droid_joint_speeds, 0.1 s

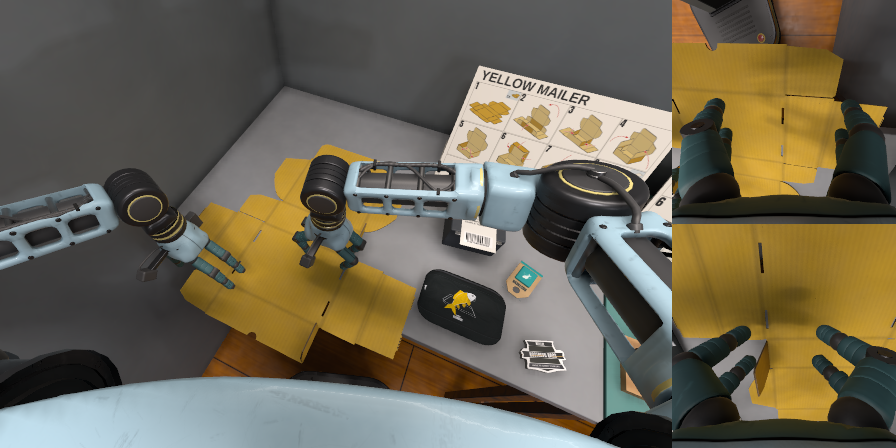R joints 72 8 -99 89 72 -79 13, 392 49 896, 0 0 -100, 33 94 0, 64, tips 19 -40 124, 19 40 124, -19 40 124, -19 -40 124. L joints 31 79 -60 121 75 -69 -69, 340 296 886, -5 -14 -99, 31 94 -15, 112, tips 18 67 131, 19 -69 130, -19 -69 130, -19 69 130. Torso joints 783. Base. Head 6 59. Camera 121 9 1467, 51 5 -86, 10 -99 0

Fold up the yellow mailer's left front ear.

[0.00, 0.00, 0.00, 0.00, 0.00, 0.00, 0.00, 0.43, 0.000, 0.000, 0.000, 0.000, 0.000, 0.000, 0.000, 0.000, 0.000, 0.000, 0.000, 0.000, 0.00, 0.00, 0.00, 0.00, 0.00, 0.00, 0.00, 0.00, 0.000, 0.000, 0.000, 0.000, 0.000, 0.000, 0.000, 0.000, 0.000, 0.000, 0.000, 0.000, 0.000, 0.000, 0.000, 0.00, 0.00, 0.00]
